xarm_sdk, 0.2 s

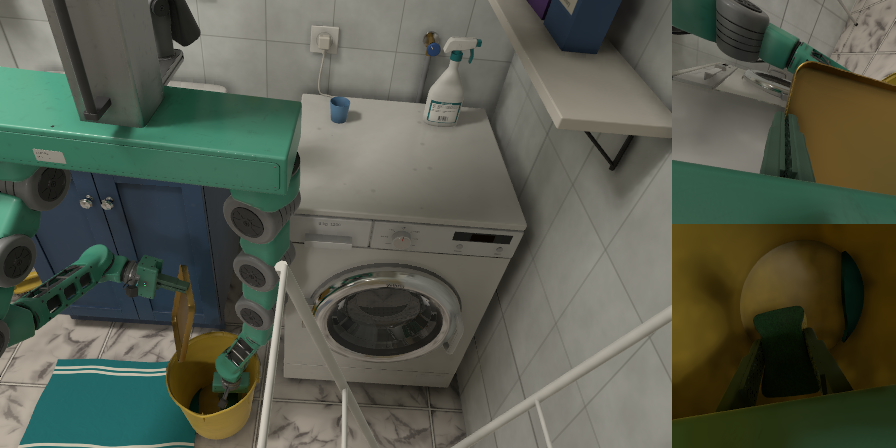R 44 -98 73, 1 10 -100, -16 98 9, 49. L 83 -17 592, -3 -98 -22, -11 22 -97, 3. Base. Camera -721 -389 1667, 72 1 -69, 9 -99 8
right.set_servo_cartesian([43.6, -98.1, 73.3, 174.7, 1.5, -171.0])
right.set_gripper_position(400)
left.set_servo_cartesian([82.6, -17.2, 592.2, -102.7, -6.3, 179.7])
left.set_gripper_position(21)
base.move(0.0, 0.0, 0.0)

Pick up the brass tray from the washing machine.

right.set_servo_cartesian([43.9, -97.1, 73.5, 174.7, 1.4, -171.1])
right.set_gripper_position(621)
left.set_servo_cartesian([82.7, -16.9, 593.1, -102.8, -6.3, 179.2])
left.set_gripper_position(0)
